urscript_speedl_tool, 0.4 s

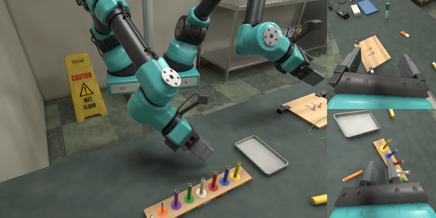R 100 413 397, 76 59 -28, 2 -45 -89, 28. L 449 295 617, 88 48 -8, -17 14 -98, 94. Camera 485, -1 58 82, 100 1 0

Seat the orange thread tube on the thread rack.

speedl(in_tool([0.012, -0.031, -0.021, 0.26, -0.14, -0.66]), a=5) # right
rq_move(179) # right
speedl(in_tool([0.000, 0.000, 0.000, 0.00, 0.00, 0.00]), a=5) # left
rq_move(0) # left
